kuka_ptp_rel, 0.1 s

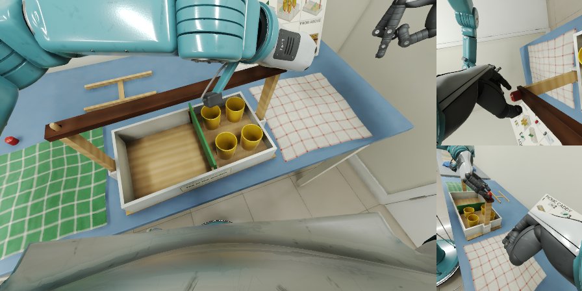R joints 91 70 -63 77 124 -93 -28, 462 -380 266, -32 27 -91, 65 76 0, 0, tips 21 44 81, 17 48 125, 6 43 74. L joints 101 9 -83 114 43 -57 -5, 450 -151 274, 78 -20 -59, 24 97 -1, 29, tips 15 -16 124, 15 -77 126, 7 -44 74. Torso joints 277. Base. Camera 145 -5 492, 47 -4 -88, -8 -100 0

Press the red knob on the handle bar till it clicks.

L: PTP_REL {A1 1.25, A2 1.26, A3 1.73, A4 1.46, A5 2.20, A6 -1.17, A7 0.44}
